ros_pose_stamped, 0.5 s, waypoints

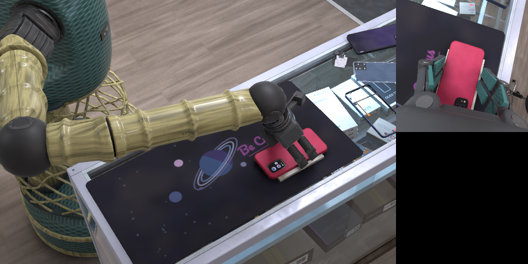R 808 -349 983, 29 29 -91, 70 -72 -1, 78. Camera 865 -1273 2146, -19 61 -77, 97 24 -6
pose: {position: {x: 0.8077, y: -0.3485, z: 0.9831}, orientation: {x: -0.906, y: -0.368, z: -0.193, w: 0.081}}
gripper: {position: 0.0784}

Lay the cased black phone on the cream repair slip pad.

pose: {position: {x: 0.8078, y: -0.3486, z: 0.9841}, orientation: {x: -0.906, y: -0.368, z: -0.193, w: 0.082}}
gripper: {position: 0.0975}
